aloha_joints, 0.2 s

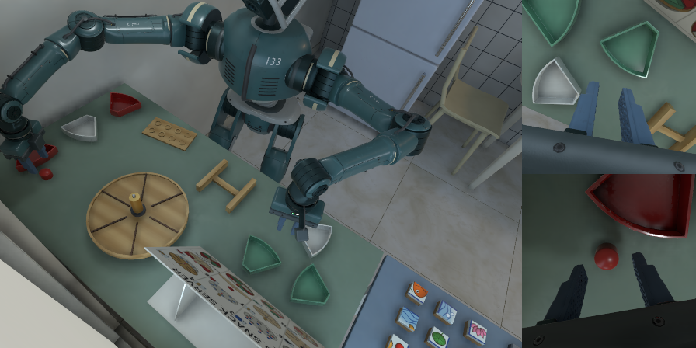R joints 101 46 -121 52 110 -77 73, 569 -456 62, 0 -1 -100, -95 -31 0, 50. L joints 113 49 -107 90 -75 91 -135, 500 277 181, 1 -1 -100, 11 -99 1, 24. Torso joints 322. Base. Camera 896 265 870, -59 -12 -79, -38 91 14
[1.972, 0.858, -1.860, 1.567, -1.311, 1.583, -2.360, 0.21, 1.762, 0.810, -2.107, 0.907, 1.919, -1.343, 1.283, 0.46, 0.322, 0.000, 0.000, 0.000]

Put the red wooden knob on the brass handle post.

[1.972, 0.857, -1.860, 1.566, -1.311, 1.583, -2.361, 0.21, 1.734, 0.801, -2.101, 0.902, 1.917, -1.322, 1.289, 0.46, 0.322, 0.000, 0.000, 0.000]
